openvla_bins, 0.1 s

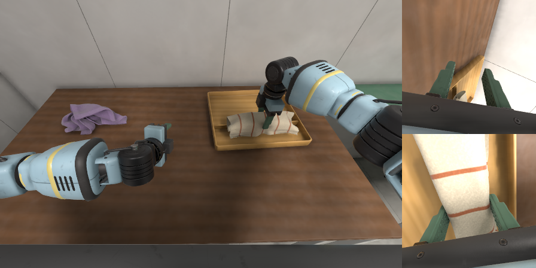R 244 -57 678, 0 64 77, 9 76 -64, 60. L -112 -1 572, 14 -33 93, 6 -94 -34, 44. Base. Head 0 50. Camera 562, 0 -64 -77

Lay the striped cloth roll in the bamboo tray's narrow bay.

127 134 133 128 128 128 130 128 128 128 128 128 128 102 128 128 128 128 128
